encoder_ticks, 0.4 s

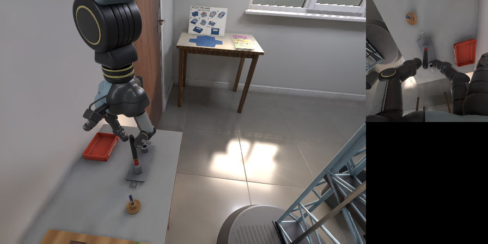R joints 8 61 -7 106 26 14 -7, 650 -142 1003, 1 0 -100, 87 -50 1, 24, tips 0 -25 176, 30 122 160, 0 22 178, -30 124 157. Torso joints 873. Camera 551 212 1353, -8 -76 -64, -100 7 4
2137,2745,1969,3251,2343,2209,1973,24,0,-25,176,30,122,160,0,22,178,-30,124,157,873

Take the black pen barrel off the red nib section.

2072,2755,1891,3251,2558,2244,2299,24,0,-25,176,30,126,156,0,23,178,-30,124,157,873
